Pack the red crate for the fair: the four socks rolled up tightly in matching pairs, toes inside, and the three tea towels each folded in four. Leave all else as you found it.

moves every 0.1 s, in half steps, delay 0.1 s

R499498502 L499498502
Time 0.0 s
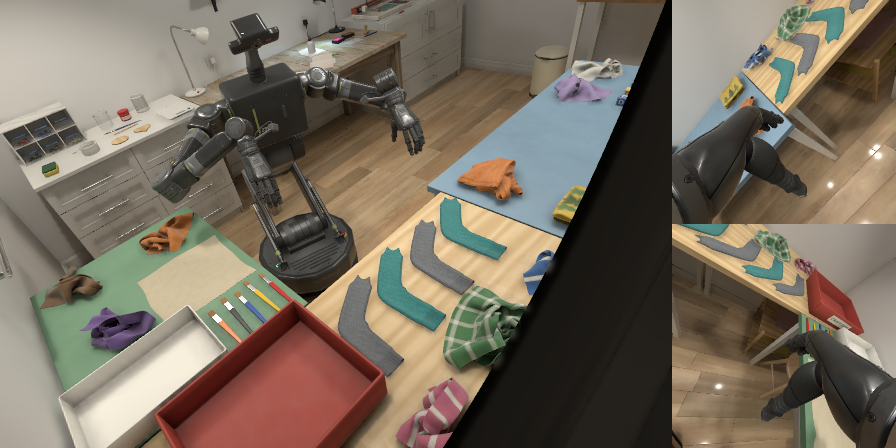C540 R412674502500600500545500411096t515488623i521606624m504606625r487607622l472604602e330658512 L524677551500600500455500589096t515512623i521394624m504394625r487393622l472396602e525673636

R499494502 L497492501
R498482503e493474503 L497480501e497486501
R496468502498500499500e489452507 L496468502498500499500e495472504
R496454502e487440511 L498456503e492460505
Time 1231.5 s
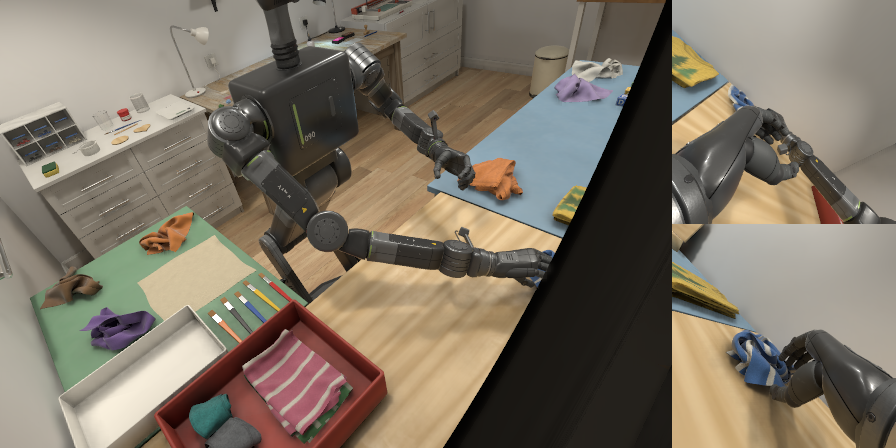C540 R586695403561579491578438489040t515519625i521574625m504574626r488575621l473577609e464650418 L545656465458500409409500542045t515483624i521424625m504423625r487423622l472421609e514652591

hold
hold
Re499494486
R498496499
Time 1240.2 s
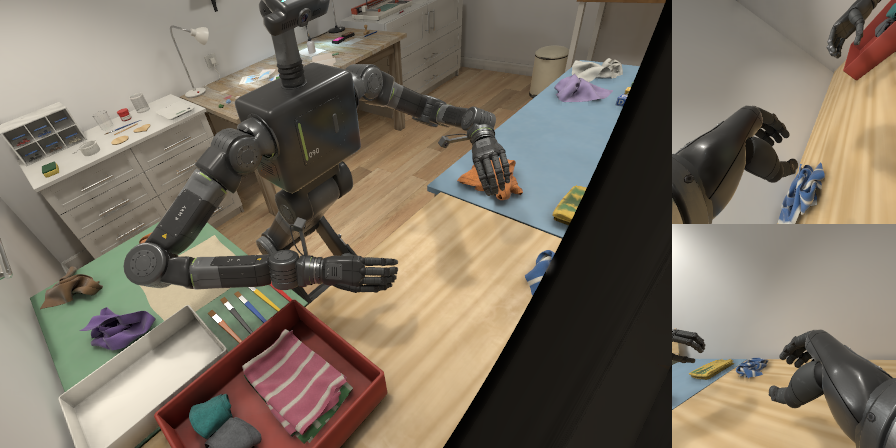C540 R493661398582544536555454431046t515517625i521577625m504578625r488578622l473580609e365643400 L567659447513575436531559575036t515478625i521428625m504428625r488427622l473425609e550658569

R479490508533512492500e476520539 L536520444533510503500
R480492506531512491500e479520539 L535528437533510503500
R481492508533510492500e481522540 L537532434535510505500
R483492509533510492500e482522541 L536534433535508505500
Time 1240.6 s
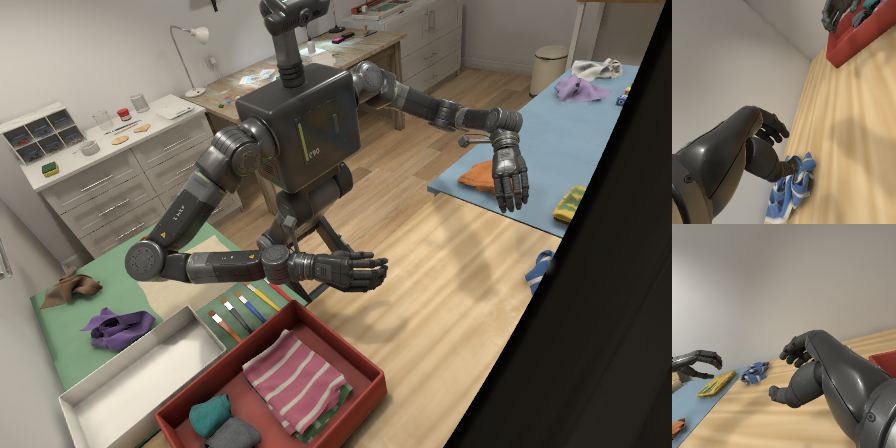C540 R489659399588531537546469417046t515517625i521577625m504578625r488578622l473580609e359647408 L575665436507589455536540584036t515478625i521428625m504428625r488427622l473425609e561655550

R485492510533512492500e485522540 L533536433533508503500
R485492510530512492500e487520541 L532538435533510503500
R488494509527510493500e491520539 L527538439528508503500
R490494508527508493500e493520535 L522540443525504501500
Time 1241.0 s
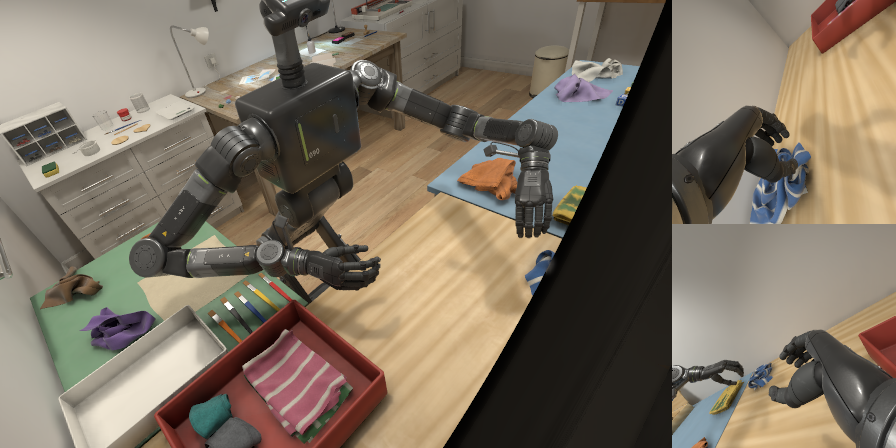C540 R486657401592517535537487408046t515517625i521577625m504578625r488578622l473580609e356652417 L582674423501598479541519589036t515478625i521428625m504428625r488427622l473425609e566651525

R493496508522506495500e496516526 L518546448521502501500
R496498507516506496500e496510519 L515548448516500500500
R498498503e499504509 L513550452514500499500
L510548457513500498500
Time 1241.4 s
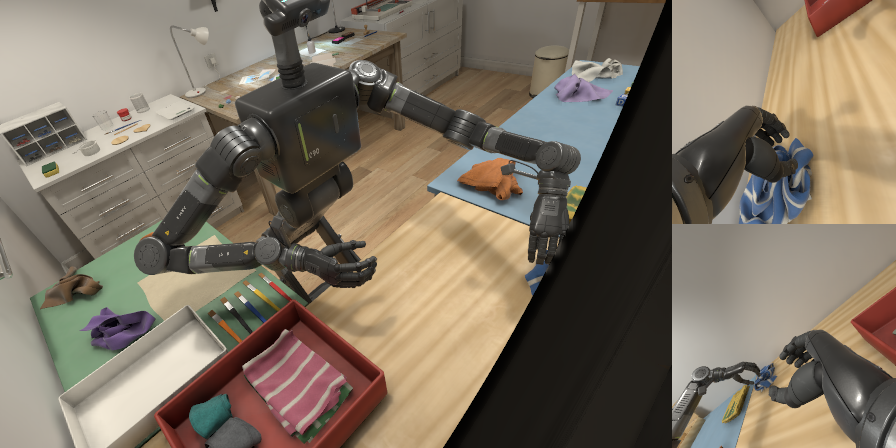C540 R484656402594509532533500405046t515517625i521577625m504578625r488578622l473580609e355655423 L585684412499600493542507590036t515478625i521428625m504428625r488427622l473425609e564646505

L506538466508500498500
L504528477505500499500
L502514489
hold
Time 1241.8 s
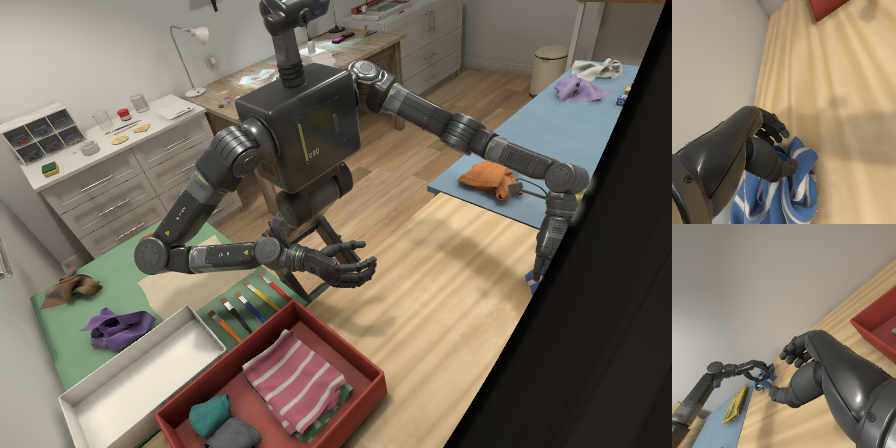C540 R484656402594509532533500405046t515517625i521577625m504578625r488578622l473580609e355655423 L586692405499600500543500590036t515478625i521428625m504428625r488427622l473425609e560641492

hold
hold
hold
R501498503 L502500504
R501498505
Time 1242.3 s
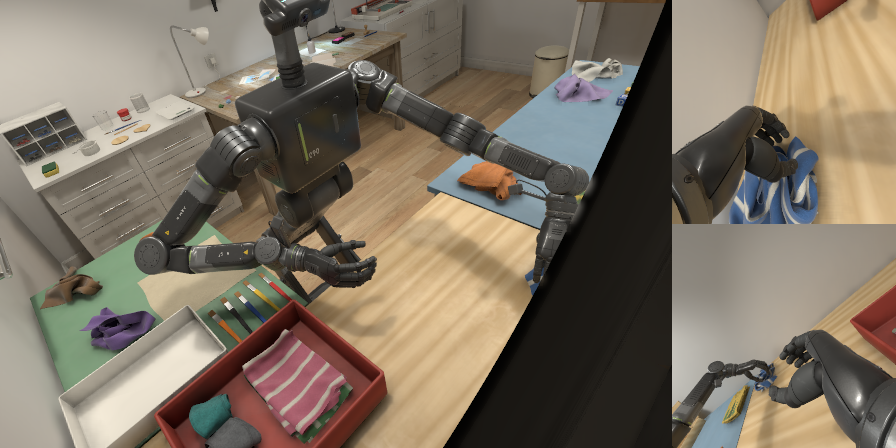C540 R484656402594509533533500405046t515517625i521577625m504578625r488578622l473580609e355655423 L586692405500600500543501590036t515478625i521428625m504428625r488427622l473425609e559641491

L502498504
hold
hold
hold
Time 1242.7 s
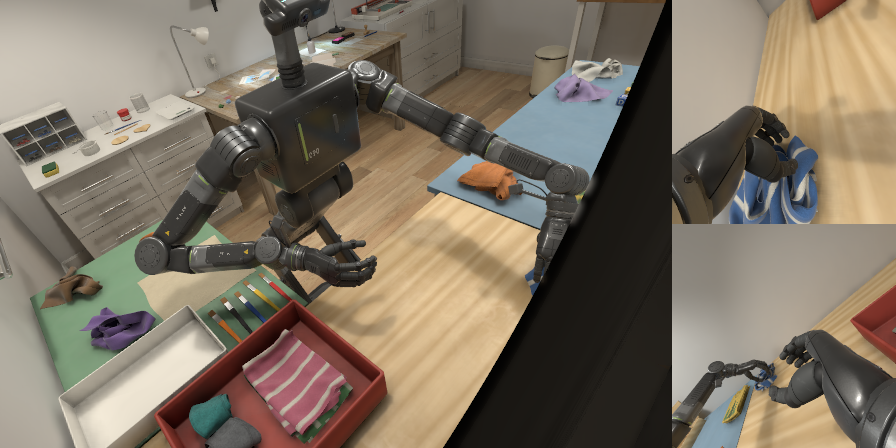C540 R484656403594509533533500405046t515517625i521577625m504578625r488578622l473580609e355655423 L586692406500600500543501590036t515478625i521428625m504428625r488427622l473425609e559641491

L501504503
L501512503
L499520502
L500522500
L500526500
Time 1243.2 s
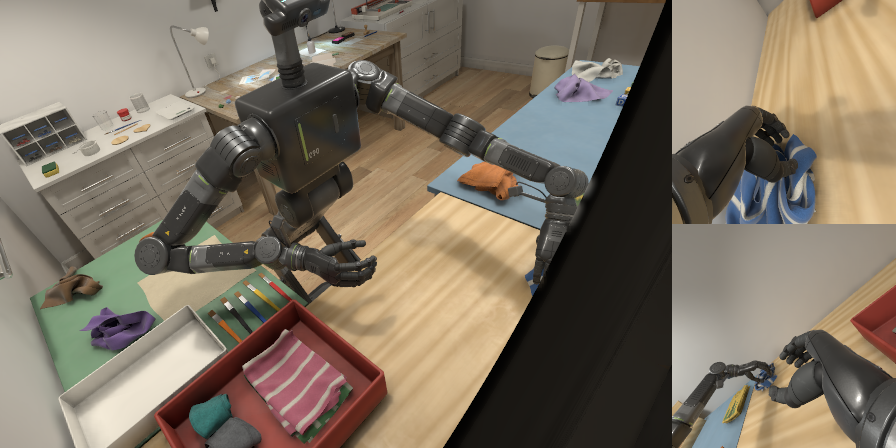C540 R484656403594509533533500405046t515517625i521577625m504578625r488578622l473580609e355655423 L586695406500600500543501590036t515478625i521428625m504428625r488427622l473425609e559642491

L500528500
L502528501
L502524501
L500518500
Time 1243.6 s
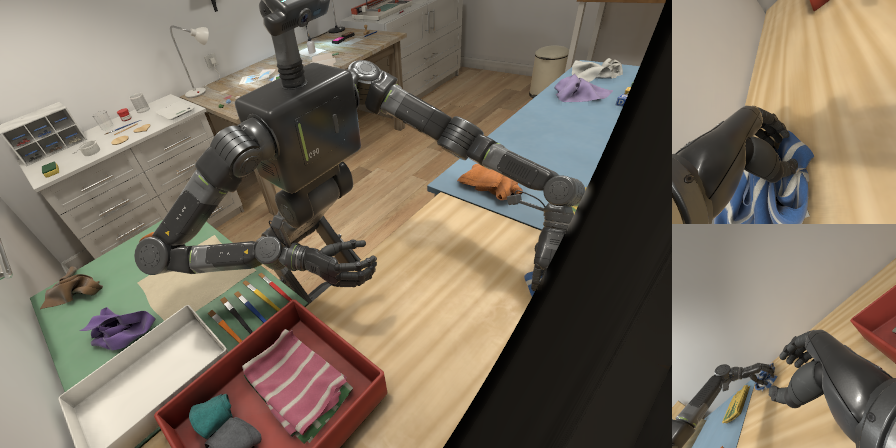C540 R484656402594509533533500405046t515517625i521577625m504578625r488578622l473580609e355655423 L587701406500600500543501590036t515478625i521428625m504428625r488427622l473425609e557642489

L500512500t500498500i500502500m500502500r500503500l500502500
L500512500t500493499m500501500r500506500l500506500
R503498499 L500512500497500501500t501484497i500506499m500503499
L499512497495500504500t502476494i500510498m500505499
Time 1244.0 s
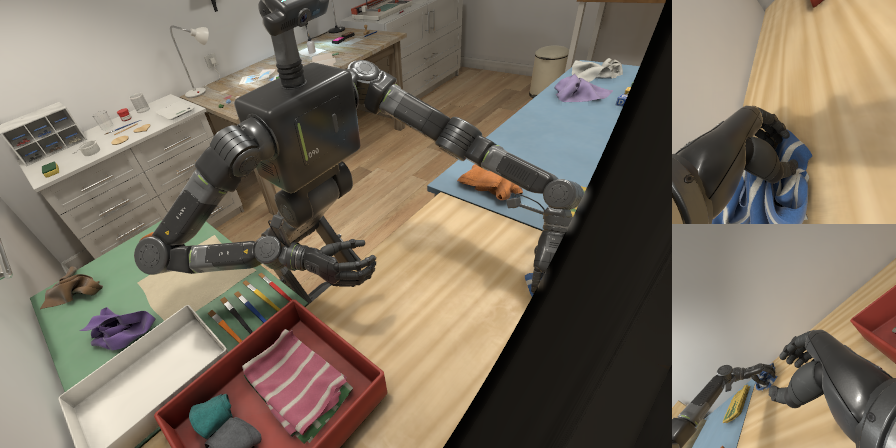C540 R484656403594509533533500406046t515517625i521577625m504578625r488578622l473580609e355655423 L587702405500600499543500590035t515479625i521429625m504429625r488430622l473427609e556642487

L498512496495500504500t502477494i500510498m500506499r500502500l500502500
L498510496495500504500i499508498m500506499r500503500l500503500
L497506498496500502500t501492498i499506499m500505499r500504500l500504500
L498506499496500502500i500505499m500504500r500504500l500505500
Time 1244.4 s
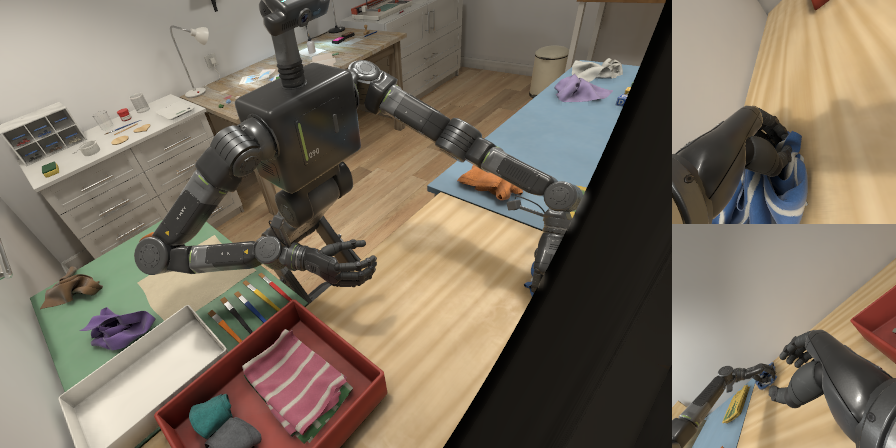C540 R484656402594509533533500405046t515517625i521577625m504578625r488578622l473580609e355655423 L586703404498600496543504590004t517456619i521439623m504436624r488434622l473432609e555642486

L498506499496500502500t501494498i500505499r500504500l500504500
L498506499496500502500t501493498i500506499m500503500r500503500l500503500
L497506498496500502500t501492497m500503499r500503500l500503500
L498506499i500507498m500503499
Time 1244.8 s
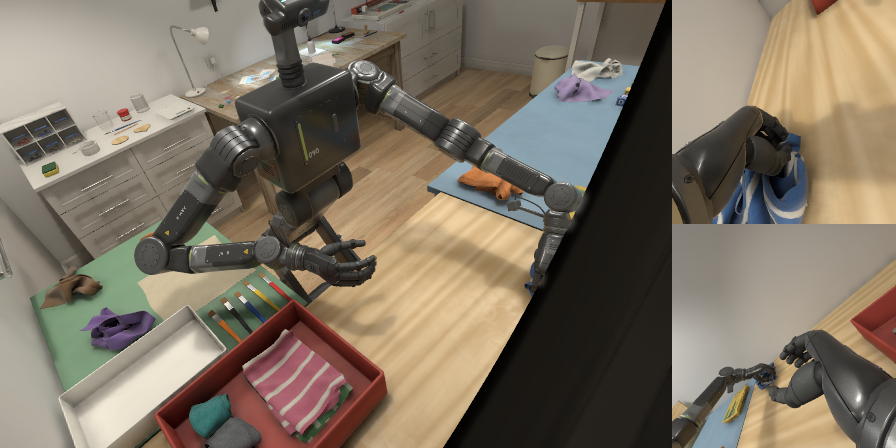C540 R484656403594509533533500405046t515517625i521577625m504578625r488578622l473580609e355655423 L586703403497600493542508590001t516456620i521440623m504439624r488439622l473437609e555642486

Lt501491497i500508498m500504499r500502500l500503500
L499506502500500500500r500502500
hold
Lt501490496i499509497m500504499r500502500l500502500
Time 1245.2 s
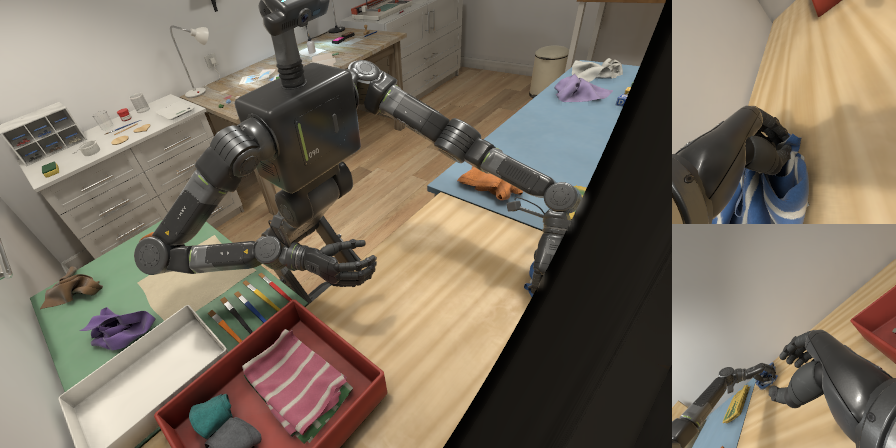C540 R484656403594509533533500405046t515517625i521577625m504578625r488578622l473580609e355655423 L585703402496600492542509590000t516455620i521441624m504440624r488441622l473440609e555643486

L501506503
L499504502
L499498502m501504499r500501500
L496492502499500502500
L493484503t502489496r500501500
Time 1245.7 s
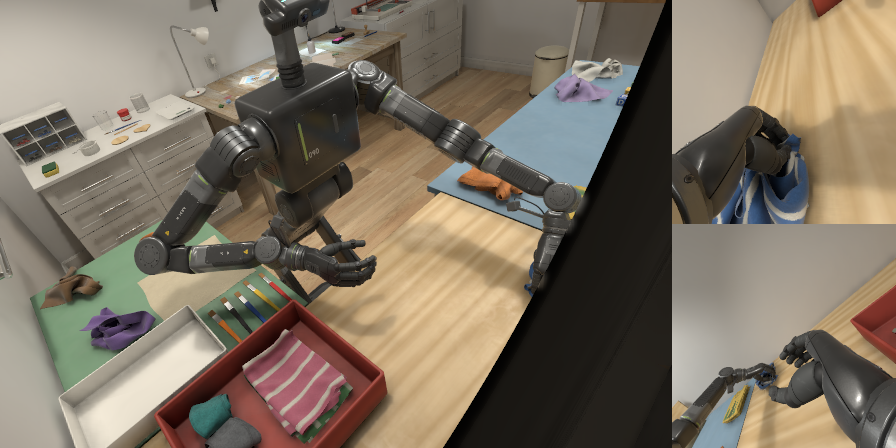C540 R484656402594509533533500405046t515517625i521577625m504578625r488578622l473580609e355655423 L585703402496600492542509590000t516455620i521441624m504441624r488443622l473442609e555643486

L490474501497500501500m500504498l500501500
L490466501497500501500i500510497m500505498r500501500
L487460502496500502500r500501500
L486458501496500502500t501489495l500501500
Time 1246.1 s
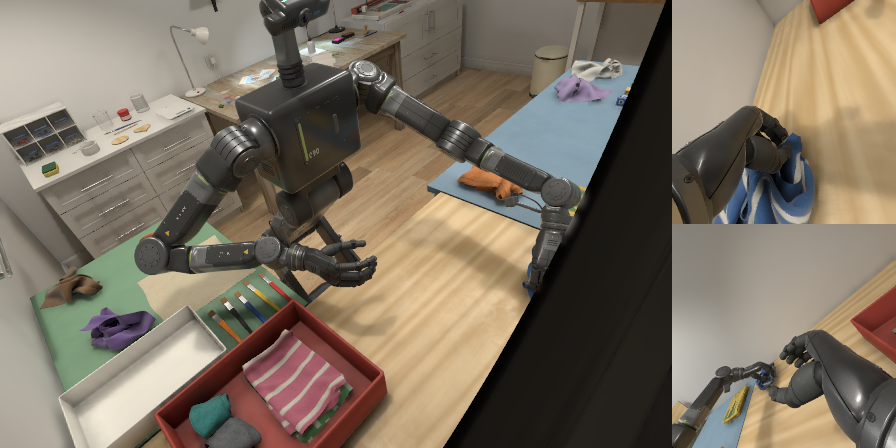C540 R484656402594509533533500405046t515517625i521577625m504578625r488578622l473580609e355655423 L583698402495599490542511590000t516455621i521441625m504441625r488444622l473442609e557645491

L490472501i499511496r500501500
Lt501488495m500505498
hold
hold
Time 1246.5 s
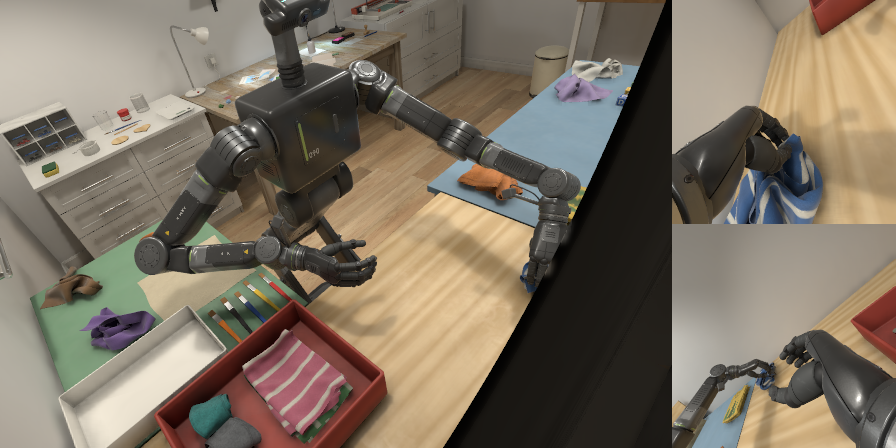C540 R484656402594509533533500406046t515517625i521577625m504578625r488578622l473580609e355655423 L581693402495599489542512590000t516455621i520441625m504441625r488445622l473443609e558646493

Lm500506498
hold
L499492502497500501500l500501500
L493480503r500501500
L489468507496500502500i500512496
L483456509496500502500e516502528
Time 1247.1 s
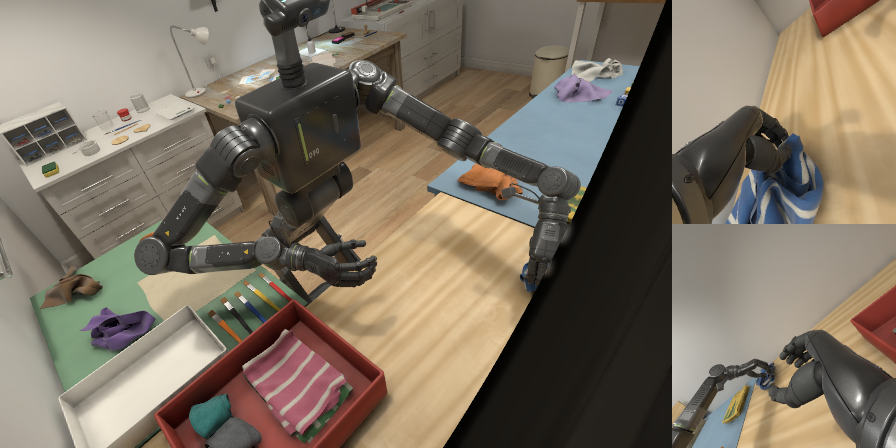C540 R484656402594509533533500405046t515517625i521577625m504578625r488578622l473580609e355655423 L581691402494599488542514590000t516455621i520441625m504442625r488445622l473444609e558647495

L482448510493500503500
L479442511493500503500t501487495
L478440513492500505500
L478438513492500505500
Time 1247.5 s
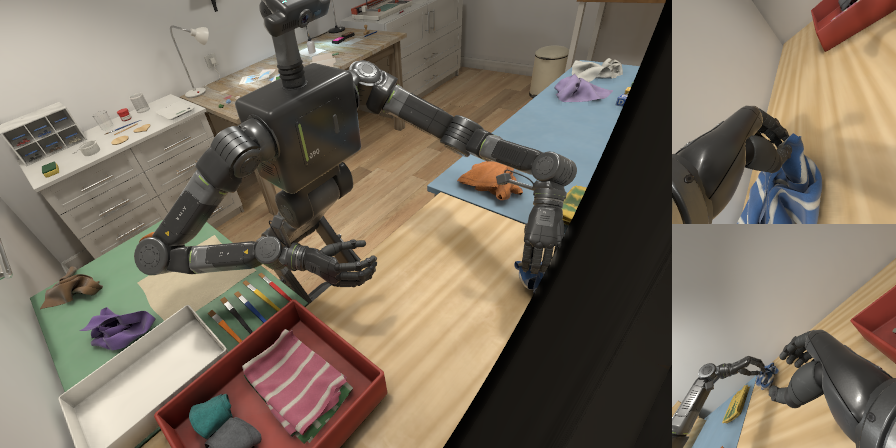C540 R485656402594509533533500406046t515517625i521577625m504578625r488578622l473580609e355655423 L577681404493598484542518589000t516455621i521441625m504442625r488446622l473444609e561647501

L477438512493500503500t501487494m501506497r500501500l500501500
L479440511493500503500m501507497
L479440511492500505500
L480438514492500505500
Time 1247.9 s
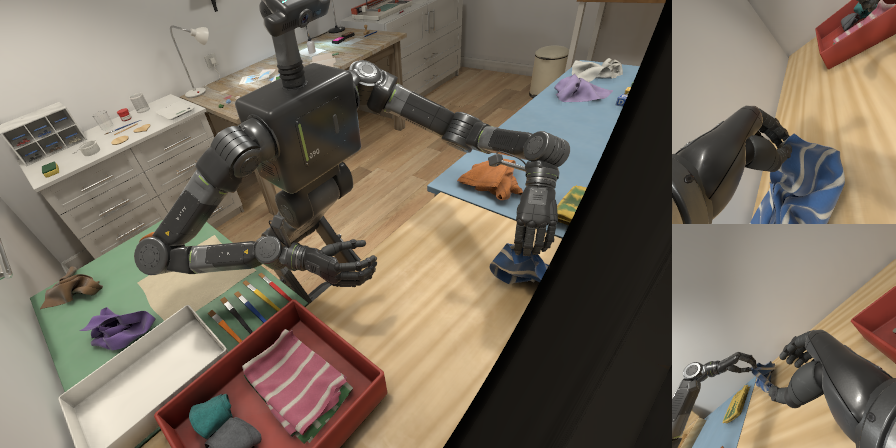C540 R484656402594509533533500406046t515517625i521577625m504578625r488578622l473580609e355655423 L572668406490597479541523588000t516455621i521441625m504442625r488447622l473445609e563647505

L478438513493498503500
L478438513493498503500
L480438514492498505500
L481440512492500505500
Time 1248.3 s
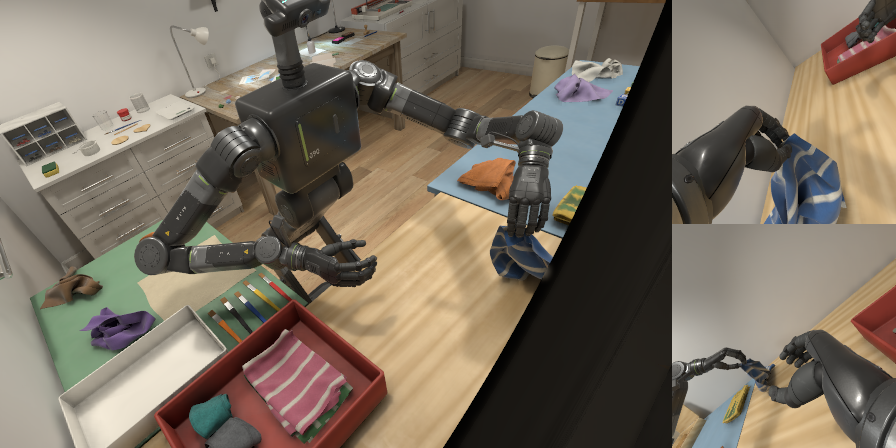C540 R484656402594509533533500406046t515517625i521577625m504578625r488578622l473580609e355655423 L567655408488596473540529587000t516455621i521441625m504442625r488447622l473445609e565646508

L481438512492500505500
L480438514493498503500
L480440514493498503500
L480438514492498505500e509482508
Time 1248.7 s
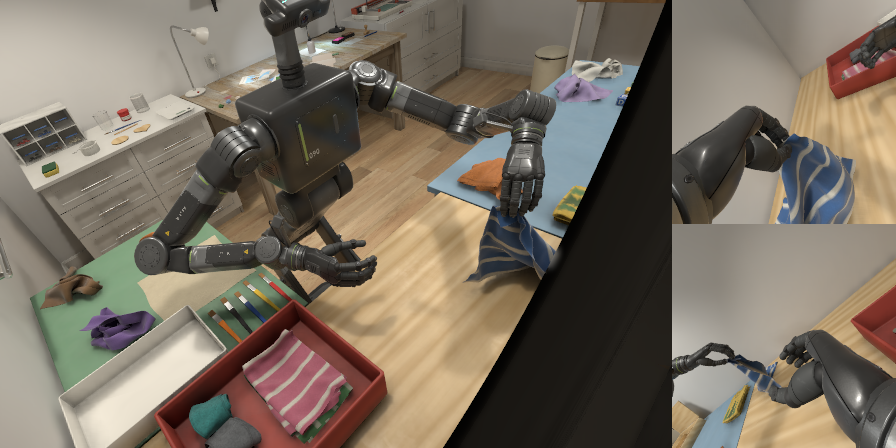C540 R484656402594509533533500406046t515517625i521577625m504578625r488578622l473580609e355655423 L563642410486594468538535586000t516455621i521441625m504442625r488447622l473445609e567644510

L480438514492498505500
L480440514492500502500
L480440514492500502500
L480438514492498505500
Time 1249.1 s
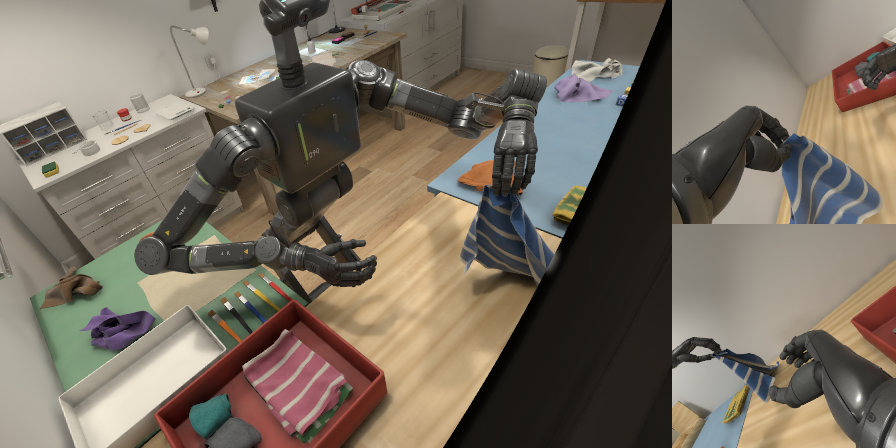C540 R484656403594509533533500405046t515517625i521577625m504578625r488578622l473580609e355655423 L558629413484591463536540584000t516455621i521441625m504442625r488447622l473445609e569640511

L480438514492498505500
L480440514491500504500
L482438515491500504500
L482438515491498504500
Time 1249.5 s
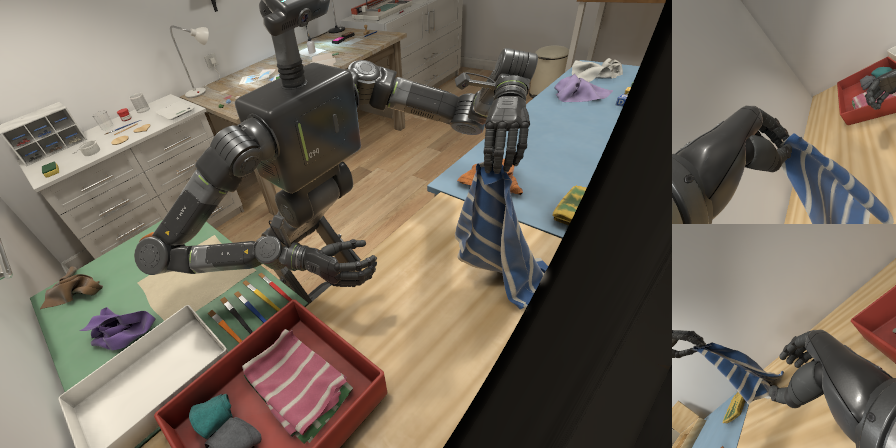C540 R484656402594509533533500405046t515517625i521577625m504578625r488578622l473580609e355655423 L554616415482589457534546582000t516455621i521441625m504442625r488447622l473445609e570637511

L479440515491498504500
L479438515491498504500
L480438514492500505500
L482438515492500505500
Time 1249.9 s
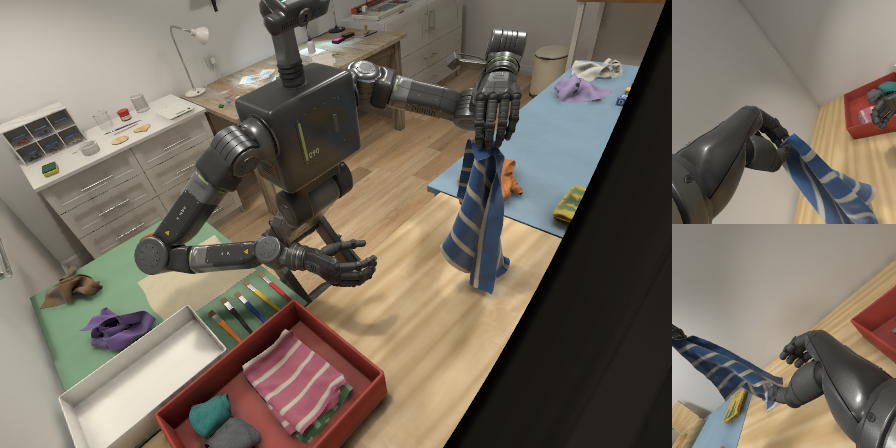C540 R484656402594509533533500405046t515517625i521577625m504578625r488578622l473580609e355655423 L549603418481585451532553579000t516455621i521441625m504442625r488447622l473445609e571633510

L482440515491498504500
L482440515491498504500
L482438515491498504500
L482438515491498504500
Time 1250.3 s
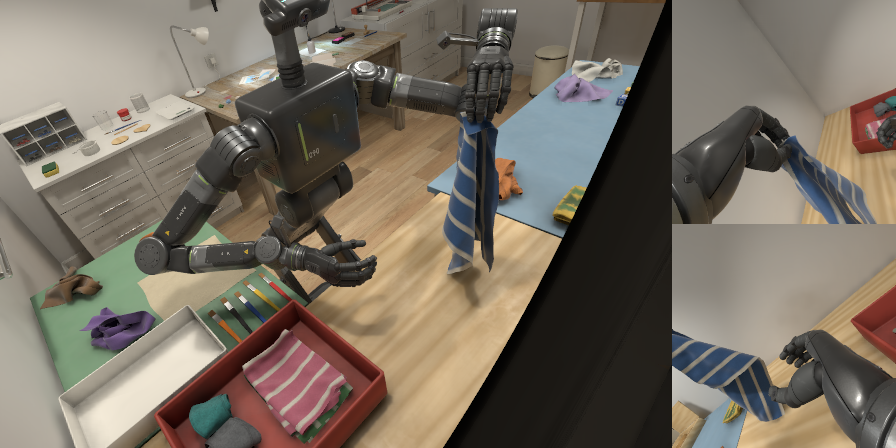C540 R484656402594509533533500405046t515517625i521577625m504578625r488578622l473580609e355655423 L545590421479581446529558576000t516455621i521441625m504442625r488447622l473445609e572628508

L484438516491498504500
L484438516491498504500
L485440514491498504500
L483438513491498504500
